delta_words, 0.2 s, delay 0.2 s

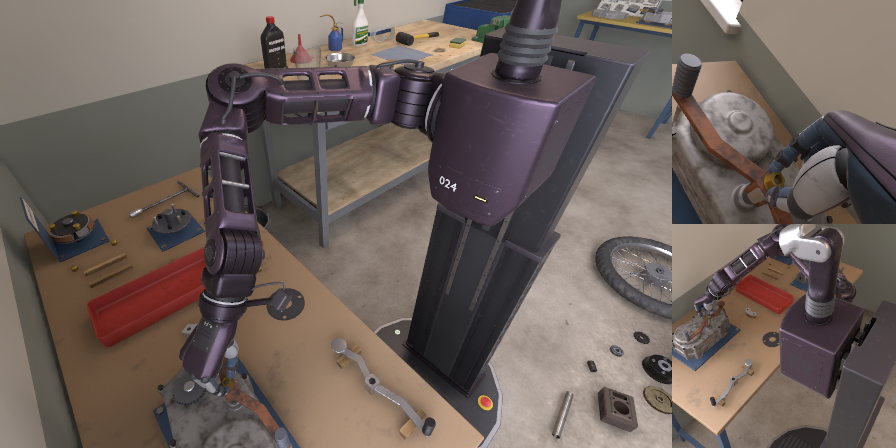R -169 523 239, 5 100 -2, -49 1 -87, 3, tips 9 28 104, 18 49 106, 5 37 54, -8 34 48, -18 33 44. Base. Camera 1490, -1 66 75, 100 1 0

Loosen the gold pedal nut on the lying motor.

R up 1 cw 53 open 11t504494500i497508499m500500506r500500504l500500503 B500500500
